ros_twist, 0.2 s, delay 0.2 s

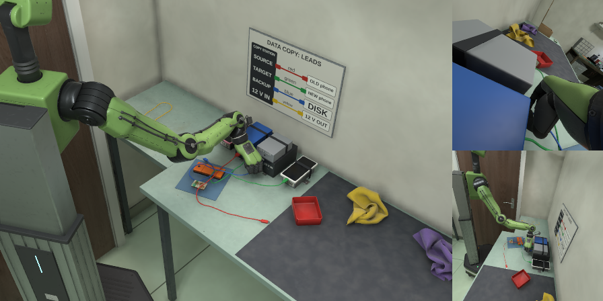R 418 -585 19, 6 0 -100, -62 -78 -3, 0, tips 15 38 106, 19 52 109, 6 43 70, -10 41 62. Base. Camera -965 -794 1305, 74 17 -65, 23 -97 1

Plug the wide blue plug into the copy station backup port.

twist: {linear: {x: -0.034, y: 0.019, z: -0.003}, angular: {x: -0.06, y: 0.05, z: 0.00}}
gripper: {position: 0.000}
thumb: {thumb_x: 0.002, thumb_y: 0.006, thumb_z: -0.004}
index: {index_x: 0.000, index_y: 0.000, index_z: 0.000}
middle: {middle_x: 0.000, middle_y: 0.000, middle_z: 0.000}
ring: {ring_x: 0.000, ring_y: 0.000, ring_z: 0.000}
cmd_vel: {linear: {x: 0.000, y: 0.000}, angular: {z: 0.00}}
